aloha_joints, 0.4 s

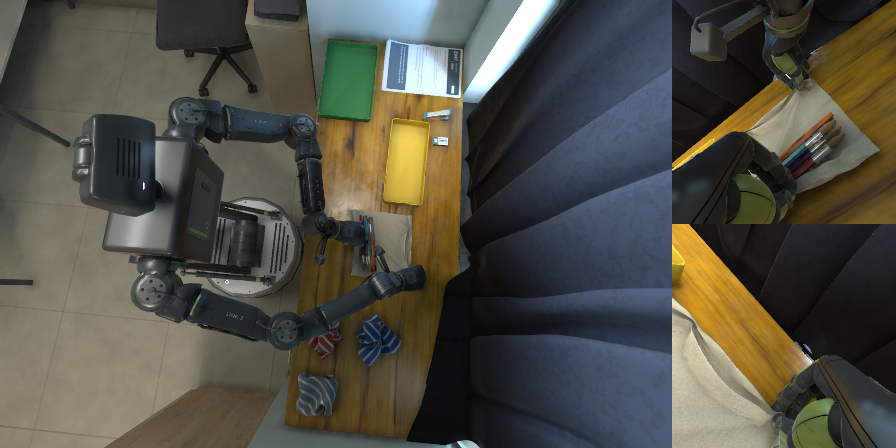R joints 77 18 -95 48 -111 33 -155, 708 -113 776, 11 4 -99, 94 31 12, 0, tips 16 44 122, 21 57 125, 4 53 124, -13 51 122, -28 54 109. L joints 61 15 -83 96 20 -83 81, 515 -22 781, 11 -2 -99, -99 1 -11, 0, tips 15 -47 121, 21 -55 125, 4 -54 125, -13 -50 122, -28 -52 109. Torso joints 354. Base. Camera 467 -190 1922, -2 20 -98, 100 8 0
[1.069, 0.261, -1.448, 1.678, 0.345, -1.448, 1.410, 0.00, 0.015, -0.047, 0.121, 0.021, -0.055, 0.125, 0.004, -0.054, 0.125, -0.013, -0.050, 0.122, -0.028, -0.052, 0.109, 1.336, 0.309, -1.658, 0.843, -1.940, 0.574, -2.712, 0.00, 0.016, 0.044, 0.122, 0.021, 0.057, 0.125, 0.004, 0.053, 0.124, -0.013, 0.051, 0.122, -0.028, 0.054, 0.109, 0.354, 0.000, 0.000, 0.000]

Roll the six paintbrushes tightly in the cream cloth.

[1.070, 0.265, -1.456, 1.692, 0.312, -1.450, 1.422, 0.00, 0.018, -0.059, 0.116, 0.020, -0.045, 0.121, 0.004, -0.049, 0.123, -0.013, -0.050, 0.122, -0.028, -0.053, 0.109, 1.336, 0.309, -1.658, 0.842, -1.940, 0.574, -2.712, 0.00, 0.017, 0.058, 0.116, 0.020, 0.046, 0.121, 0.004, 0.051, 0.122, -0.013, 0.052, 0.122, -0.027, 0.054, 0.109, 0.354, 0.000, 0.000, 0.000]
